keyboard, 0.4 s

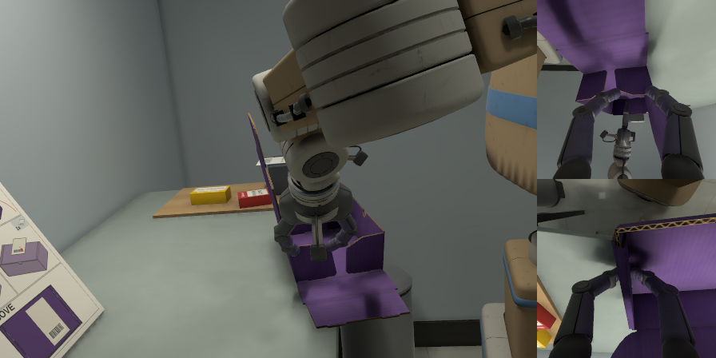R 58 319 930, -14 99 1, -6 0 -100, 6, tips 0 -11 145, 0 12 145. L 43 273 687, 4 76 65, -100 0 5, 37, tips 0 37 150, 0 -16 147. Base. Camera 344, -3 24 97, 99 11 0

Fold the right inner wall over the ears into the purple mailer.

R> x6 L> a2 r22 k1 q7 l5 x20 thumb 0 -3 0 index 0 -20 9
